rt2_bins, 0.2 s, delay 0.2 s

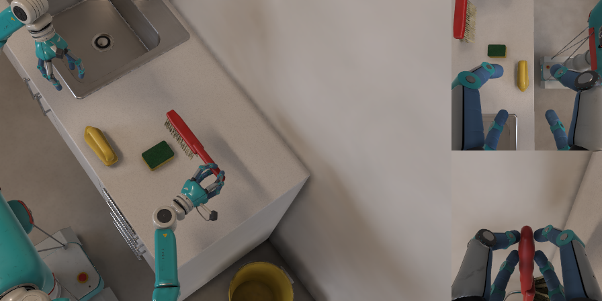R 668 -223 235, 98 17 -5, -15 64 -75, 27, tips 0 -19 122, 21 0 122, 0 21 122, -20 0 122. L 440 199 407, 0 -52 -85, -71 -60 37, 80, tips 0 47 123, 46 0 123, 0 -46 123, -47 0 123. Camera 222 -621 1775, 30 26 -92, 80 -59 9

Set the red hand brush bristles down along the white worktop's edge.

0 128 128 134 128 128 128 231 128 128 128 128 128 128 128 128 128 128 128 128 128 129 135 128 128 128 94 128 128 128 128 128 128 128 128 128 128 128 128
